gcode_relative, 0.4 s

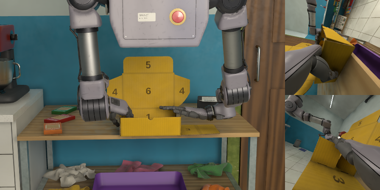R 429 -110 836, -10 68 -72, 17 73 66, 30, tips 57 103 74, 30 143 97, 5 154 102, -20 145 97, -45 124 84. L 454 120 851, 59 -12 -80, 6 99 -10, 20, tips 15 -29 125, 22 -64 125, 5 -65 125, -12 -65 122, -32 -66 110. Base. Camera -1346 89 1309, 98 -3 -18, -3 -100 -1

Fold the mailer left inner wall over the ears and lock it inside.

T1 G91 G1 X0.0 Y0.0 Z0.0 A0.0 B0.0 C0.0 S30.2
T1 M100 (little) 0.3 -1.7 1.2
T2 G91 G1 X0.7 Y2.7 Z1.1 A0.0 B0.0 C0.0 S11.1
T2 M100 (thumb) -0.2 -7.6 0.3
T2 M100 (index) 0.2 4.9 0.0
T2 M100 (middle) 0.0 4.1 1.0
T2 M100 (ring) -0.1 5.2 -0.1
T2 M100 (little) 0.9 5.8 0.0
